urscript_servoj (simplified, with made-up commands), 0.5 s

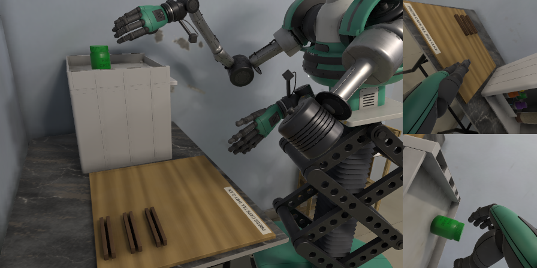R joints 56 16 -20 103 32 -68 -66, 677 -110 1074, 87 -20 -45, 24 97 4, 76, tips 15 1 125, 21 92 126, 4 92 125, -13 93 122, -27 93 108. L joints 61 26 -111 134 -22 -114 -154, 352 -4 836, 80 -55 -24, -42 -79 44, 30, tips 56 -104 75, 27 -144 97, 4 -153 102, -17 -144 98, -40 -123 85. Torso joints 203. Base. Camera 528 879 1146, -8 -93 -37, -100 8 1
right: servoj([0.9837, 0.2806, -0.3424, 1.7929, 0.5568, -1.1927, -1.1488])
right: rq_move(54)
right: set_thumb([0.015, 0.001, 0.125])
right: set_index([0.021, 0.092, 0.126])
right: set_middle([0.004, 0.092, 0.125])
right: set_ring([-0.013, 0.093, 0.122])
right: set_little([-0.027, 0.093, 0.108])
left: servoj([1.0565, 0.4519, -1.9337, 2.3349, -0.3872, -1.9896, -2.6918])
left: rq_move(176)
left: set_thumb([0.056, -0.104, 0.075])
left: set_index([0.027, -0.144, 0.097])
left: set_middle([0.004, -0.153, 0.102])
left: set_ring([-0.017, -0.144, 0.098])
left: set_little([-0.040, -0.123, 0.085])
set_torso([0.203])
set_base([0.000, 0.000, 0.0000])

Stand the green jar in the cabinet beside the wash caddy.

right: servoj([1.1404, 0.1965, -0.4063, 1.5918, 0.5756, -1.2222, -1.1719])
right: set_little([-0.027, 0.094, 0.108])
left: servoj([1.0572, 0.4530, -1.9339, 2.3357, -0.3868, -1.9882, -2.6919])
